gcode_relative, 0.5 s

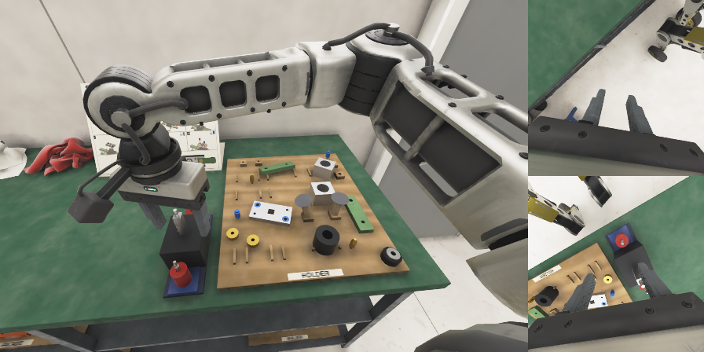R 366 31 971, 0 0 -100, 49 87 0, 72. L 291 436 977, 0 0 -100, -92 -40 0, 36. Base. Head -20 40. Camera 119 -28 1257, 72 -26 -64, -34 -94 0

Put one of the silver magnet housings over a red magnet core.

T1 G91 G1 X48.0 Y-109.1 Z-19.3 A0.1 B0.1 C-51.0 S71.7
